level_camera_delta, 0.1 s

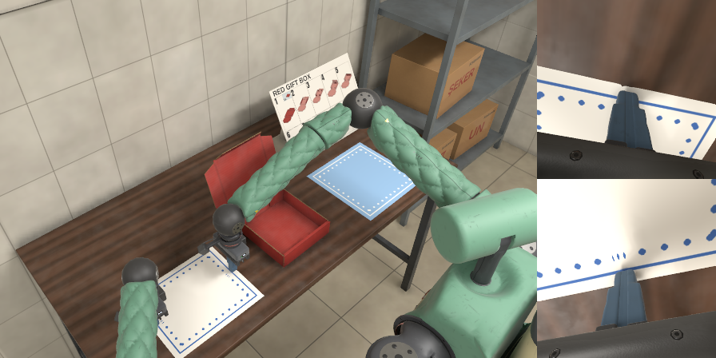R -112 1194 912, 0 100 0, -67 0 74, 0. L -317 1193 726, 0 100 0, -67 0 74, 0. Base. Camera 1214, 0 68 74, 100 0 0

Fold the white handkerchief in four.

R500491500 L501490500500500500500 B500500500
